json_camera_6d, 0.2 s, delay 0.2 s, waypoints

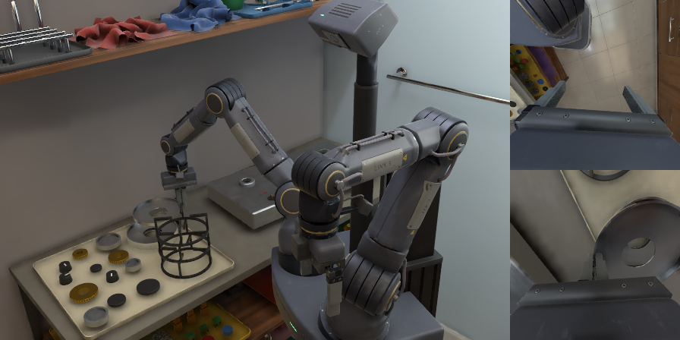R -247 114 1820, 5 90 44, -95 18 -26, 4. L 114 209 959, 5 90 44, 30 40 -86, 110. Base. Camera 1781, -5 -90 -44
{"right": {"position": [-0.247, 0.114, 1.820], "rotation": [0.312, 0.400, -0.862, -0.949, 0.181, -0.259], "gripper": 0.004}, "left": {"position": [0.114, 0.209, 0.959], "rotation": [0.952, -0.178, 0.251, 0.303, 0.403, -0.864], "gripper": 0.110}, "base": [0.000, 0.000, 0.000]}

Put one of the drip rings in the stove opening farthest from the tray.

{"right": {"position": [-0.168, 0.067, 1.844], "rotation": [0.137, 0.426, -0.894, -0.989, 0.108, -0.100], "gripper": 0.000}, "left": {"position": [0.114, 0.209, 0.959], "rotation": [0.952, -0.177, 0.251, 0.303, 0.404, -0.863], "gripper": 0.110}, "base": [0.001, 0.000, -0.001]}
